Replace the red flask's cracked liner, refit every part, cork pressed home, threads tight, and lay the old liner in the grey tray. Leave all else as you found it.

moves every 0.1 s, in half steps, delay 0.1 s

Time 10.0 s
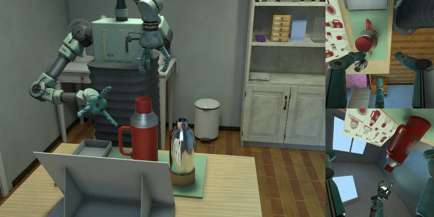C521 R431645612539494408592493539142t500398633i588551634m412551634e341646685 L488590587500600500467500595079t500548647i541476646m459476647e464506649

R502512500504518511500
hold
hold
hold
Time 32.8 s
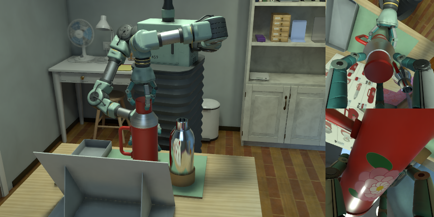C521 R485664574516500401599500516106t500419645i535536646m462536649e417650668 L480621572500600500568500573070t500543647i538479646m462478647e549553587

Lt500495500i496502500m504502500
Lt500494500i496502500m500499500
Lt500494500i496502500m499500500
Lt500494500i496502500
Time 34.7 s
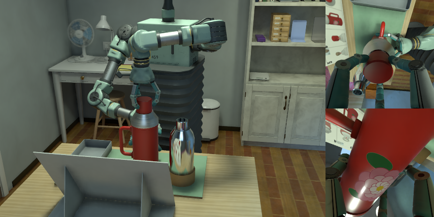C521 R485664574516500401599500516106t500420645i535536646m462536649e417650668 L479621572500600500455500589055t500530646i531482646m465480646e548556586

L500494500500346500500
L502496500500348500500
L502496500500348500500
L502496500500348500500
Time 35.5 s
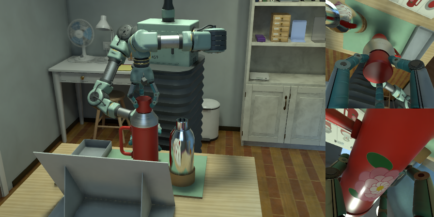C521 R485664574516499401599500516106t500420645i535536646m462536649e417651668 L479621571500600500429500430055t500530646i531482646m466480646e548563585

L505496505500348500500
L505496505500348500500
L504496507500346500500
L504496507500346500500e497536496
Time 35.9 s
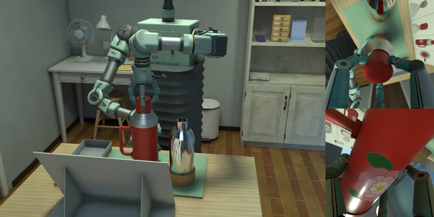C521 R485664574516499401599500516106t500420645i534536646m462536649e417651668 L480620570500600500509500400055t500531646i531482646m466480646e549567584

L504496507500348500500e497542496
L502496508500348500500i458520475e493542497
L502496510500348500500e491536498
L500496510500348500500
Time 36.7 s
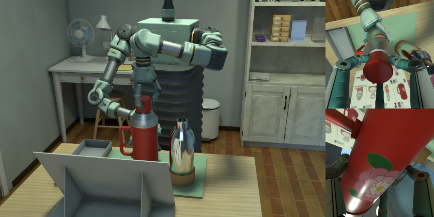C521 R485664574516500401599500516106t500420645i534536646m462536649e417650668 L481620572500600500596500529055t500530646i531482646m465480646e548578583

L497490505500396500500e476548505
Ri472466489 L497490505500430500500e476544505
L499490504m542523477
L499496504500488500500
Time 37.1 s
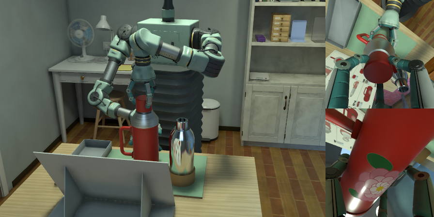C521 R486664574516500401599500516105t500420645i534537646m463536649e417650668 L480619572500600500562500578055t500530646i530481646m465480646e545585584

hold
hold
hold
L501478504
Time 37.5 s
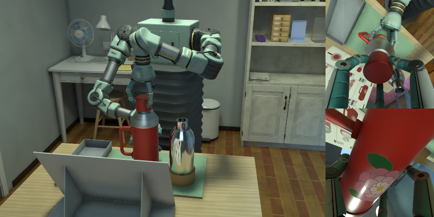C521 R486664574516500401599500516106t500420646i534537646m463536649e417651668 L480619573500600500554500584055t500530646i530481646m465480646e544586584

L500458502500506500500t500470485i459522475m543522477
Re499496496 L500432502500534500500e504426497
L503424504500568500500e508404500
L514436509498604500500e525406501
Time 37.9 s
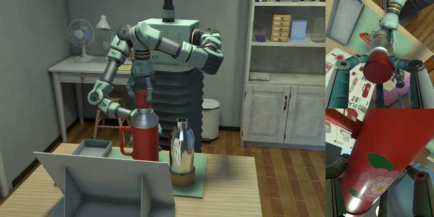C521 R486664574516500401599500516106t500420646i534537646m463537649e417651668 L480612573500600500562500578055t500530645i531481646m465480646e544581584

Ri472465488 L526460517500626500500e537430502
L545480528500640500500e553456501
L558492535500644500500
L569496539500646500500
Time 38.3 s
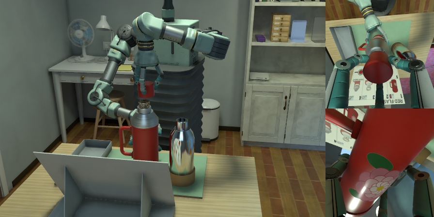C521 R485664574516500401599500516106t500420646i535537646m463537649e417650668 L484606574500600500596500528055t500530645i531481646m465479646e550567584

L576498541500646500500
L578504543502646500500
L579514545502646500500
L577542545502646500500
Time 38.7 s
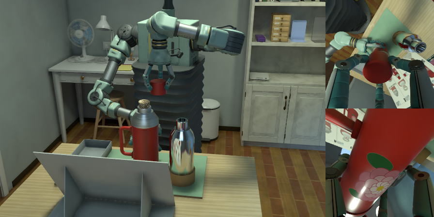C521 R485664574516500401599500516106t500420646i535537646m463537649e417650668 L498606581500600500578500437055t500530645i531481646m465479646e564564585

L574572544500646500500
L572608542500646498500
L565632538500640500500
L549648531500614500500m543521477
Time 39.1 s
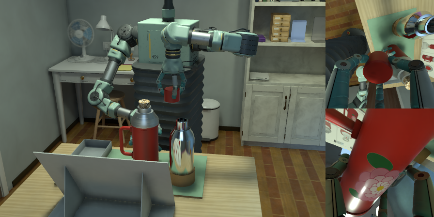C521 R485664574516500401599500516106t500420646i535537646m463537649e417650668 L509616587500600500514500401055t500530645i531481646m465480646e578567587

L533654522500580500500
Ri472465488m527468491 L517656515500544500500
L506654509
L501654504
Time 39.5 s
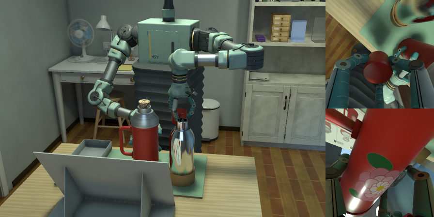C521 R485664574516500401599500516106t500420645i535536646m463536649e417650668 L516646591500600500459500409055t500530645i531481646m465479646e586580588

L499654504
L500648502
L501638504
L501610504t500471486i458521474
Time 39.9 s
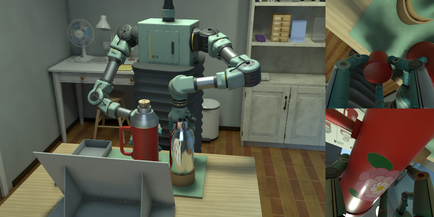C521 R486664574516500401599500516106t500420645i535536646m463536649e417650668 L516672591500600501458501409055t500530645i531481646m465479646e585596590

L499578504
L498542502
hold
hold
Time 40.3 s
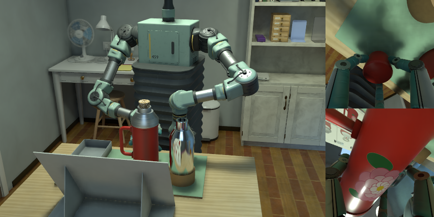C521 R486664574516500401599500516106t500420645i535536646m463536649e417650668 L516685591500600500459500409055t500530645i531481646m465479646e583606592

hold
Lt500484494i476511491m524512492
L498498502t500499500i499500500m501500500
Lt500502500i501499500m499499500
L499494504t500503500i502499500m498499500
L501480504t500504500i502499500m498499500
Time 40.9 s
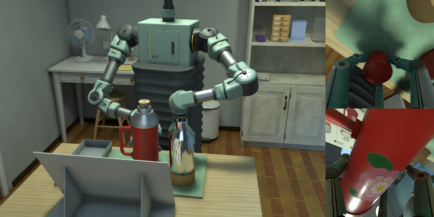C521 R486664574516500401599500516106t500420645i535536646m463536649e417650668 L516685591500600500459500409060t500532646i533480646m463477646e583606592

Ri472464488m526467492 L501458504t500511500i506497500m494497500
L500422502t500512500i507496500m493497500
L498390502i505498500m495498500
L498364502t500505500m500501500
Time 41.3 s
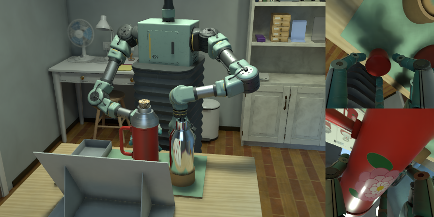C521 R486664574516500401599500516106t500420645i535536646m463536649e417650668 L516678592500600500459500409075t500543646i538477646m458475646e584603591

L498350502t500502501m503502500
L498346502
L498344502
L498344502
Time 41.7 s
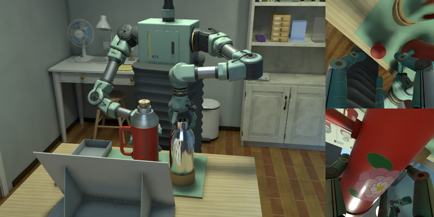C521 R486664574516500401599500516106t500420645i535536646m463536649e417650668 L516653591499600500459499409076t500546647i540477646m460476646e586589589

L498344502
L489344498
L476350491
L446372474
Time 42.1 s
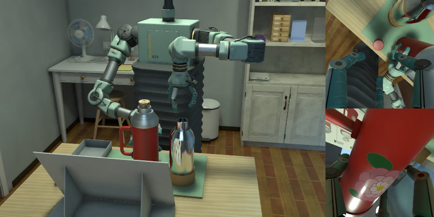C521 R486664574516500401599500516105t500420645i535536646m463536649e417650668 L515627591499600500459500409076t500546647i540477646m460476646e586573589

L418398458
L390434443
L374464434
L372486433
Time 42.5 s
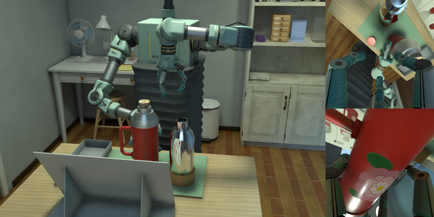C521 R486664574516500401599500516105t500420645i535536646m463536649e417650668 L502611583500600501459500409076t500546647i540477646m460476646e574561587

L381496437
L408498452
L436500466
L466514483
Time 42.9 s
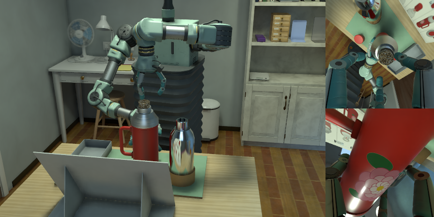C521 R485664574516500401599500516105t500420645i535536646m463536649e417650668 L483610573500600501459501409076t500546647i540477646m460476646e553558586

L486528493
L498546500
L500552502
L501540504
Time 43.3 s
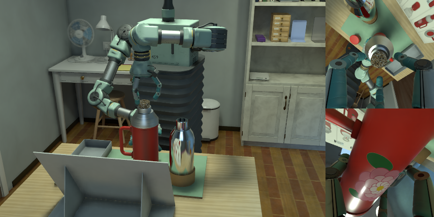C521 R485664574516500401599500516105t500420645i535536646m463536649e417650668 L480616571500600500459500409076t500546647i540477646m460476646e549560585

hold
hold
hold
Rt501544504m526466491
hold
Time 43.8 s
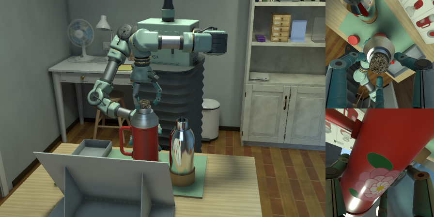C521 R485664574516500401599500516105t500420645i535536646m463536649e417650668 L480620571500600500459500409076t500546647i540477646m460476646e549564585

Lt500495500i496502500m504503500
hold
Lt500495500i496502500m504503500
Lt500495500i496502500m504502500
Lt500495500i496502500m504502500
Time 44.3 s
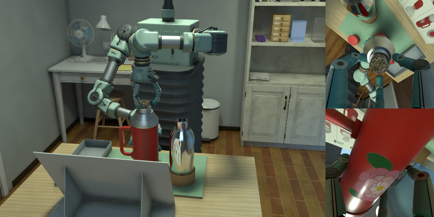C521 R485664574516500401599500516105t500420645i535536646m463536649e417650668 L480620571500600500459500409067t500541647i536479646m464479646e549564585

Lt500495500i496502500m504502500
Lt500495500i496502500m504502500
Lt500495500i496502500m504502500
Lt500495500i496503500m504502500
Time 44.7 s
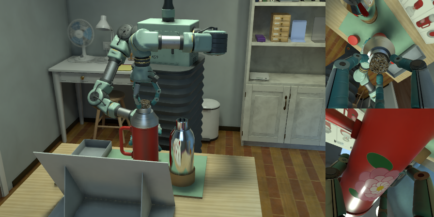C521 R485664574516500401599500516105t500420645i535536646m463536649e417650668 L480620571500600500459500409056t500535647i532481646m468481646e549564585

Lt500495500i496503500m504502500
Lt500495500i497502500m504502500
Rt501545504m525466492 Lt500495500i496502500m504502500
Lt500495500i496502500m504502500
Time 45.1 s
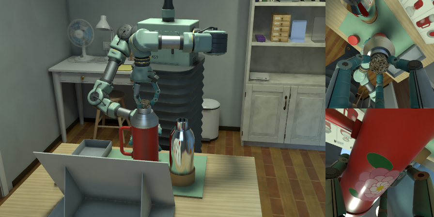C521 R485664574516500401599500516105t500420645i535536646m463536649e417650668 L480620571500600500459500409046t500529647i528484646m472484646e549564585

Lt500499500i499500500m504503500
Li501500500m504503500
Lm504503500
Lm504502500
Lt500491497i491505497m508504497
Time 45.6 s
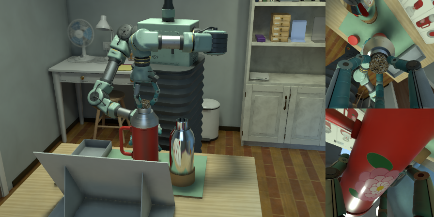C521 R485664574516500401599500516105t500420645i535536646m463536649e417650668 L480620571500600500459500409042t500528647i528484647m477487647e549564585

Lt500479491i476514489m522513488
Lt500470484i465520479m532519477
L500486502t500475488i471517484m528516482
L501464504m527516483
L503444505t500475488i470518483m529517482
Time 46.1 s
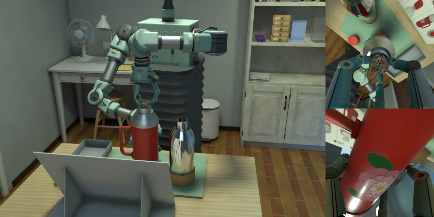C521 R485664574516500401599500516105t500420645i535536646m463536649e417650668 L480619571500600500459500409037t500525646i525485646m479488646e549564585

L510438510t500476488i471517483m528517482
L527452521t500477489i472517484m527516483
L550470533
L578490549
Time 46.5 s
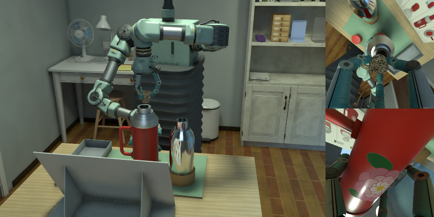C521 R485664574516500401599500516105t500420645i535536646m463536649e417650668 L482611573500600500459500409037t500525646i526485646m479488646e550558586

L601502563
L617522574
L622548577t500474487i468519481m531518480
L613582573t500471484i465521477m534520476
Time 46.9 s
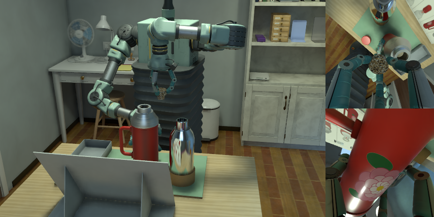C521 R485664574516500401599500516105t500420645i535536646m463536649e417650668 L496611581499600500459499409037t500525646i526485646m479488646e566559586

L597614564t500468482i462522473m537522472
L571636549t500470484i464521476m534520475
L545646531t500476489i470518483m528517482
L522648518t500478489i472517484m527516483
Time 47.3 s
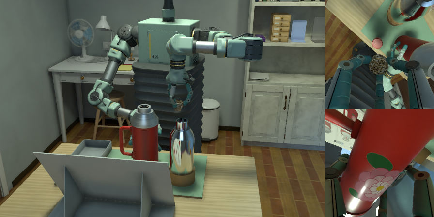C521 R485664574516500401599500516105t500420645i535536646m463536649e417650668 L515631592499600500459500409036t500525646i525485646m479488646e584571588

L508648511
L501644506t500474487i468519481m531518480
Rt501545504m524466492 L499638504t500471485i465521477m534520476
L501616504t500468482i462523473m537522472
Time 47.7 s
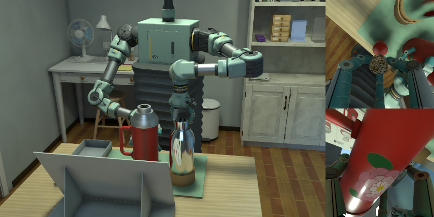C521 R485664574516500401599500516105t500420645i535536646m463536649e417650668 L516657593500600501459500409036t500525646i526485646m479488646e586587589

L501590504
L501556504t500469482
Lt500471484i464521476m534521475
Lt500476489i470518483m528517482
